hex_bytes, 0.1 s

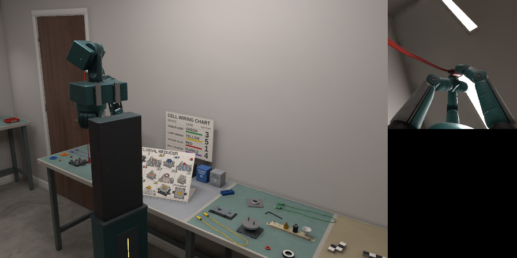R -608 114 1736, -69 -70 19, 27 -49 -83, 17, tips 0 22 125, 13 8 156, -11 6 153. Base. Camera 1805, 1 28 96, 100 -3 0

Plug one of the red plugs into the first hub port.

800800800800800800FD28008008008008008008008008008158007FA
